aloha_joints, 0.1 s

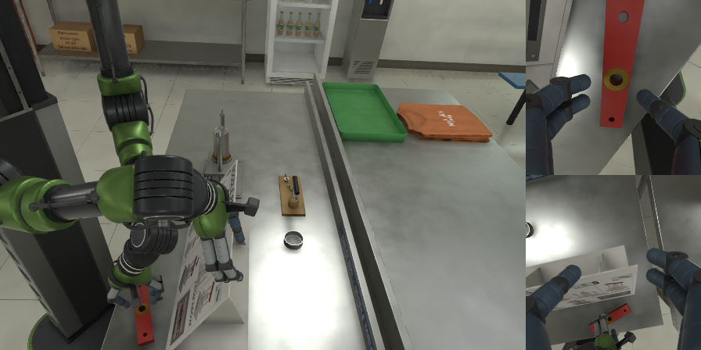R joints -22 21 92 43 -97 87, 578 70 342, 30 18 -94, 50 -87 0, 67, tips 0 -43 145, 12 41 147, -12 42 147. L joints -31 0 75 38 -82 81, 343 -9 57, -3 6 -100, -55 -83 -3, 47, tips 0 33 145, 12 -31 146, -12 -32 147. Torso joints 791. Base. Camera 833 -235 853, -43 64 -63, 80 59 5
[-0.541, -0.004, 1.313, 0.670, -1.430, 1.409, 0.37, 0.000, 0.033, 0.145, 0.012, -0.031, 0.146, -0.012, -0.032, 0.147, -0.388, 0.374, 1.613, 0.750, -1.693, 1.512, 0.53, 0.000, -0.043, 0.145, 0.012, 0.041, 0.147, -0.012, 0.042, 0.147, 0.791, 0.000, 0.000, 0.000]

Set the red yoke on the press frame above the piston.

[-0.545, 0.010, 1.260, 0.674, -1.398, 1.389, 0.37, 0.000, 0.033, 0.146, 0.012, -0.032, 0.146, -0.012, -0.031, 0.147, -0.388, 0.374, 1.613, 0.750, -1.693, 1.512, 0.54, 0.000, -0.043, 0.145, 0.012, 0.042, 0.147, -0.012, 0.042, 0.147, 0.791, 0.000, 0.000, 0.000]
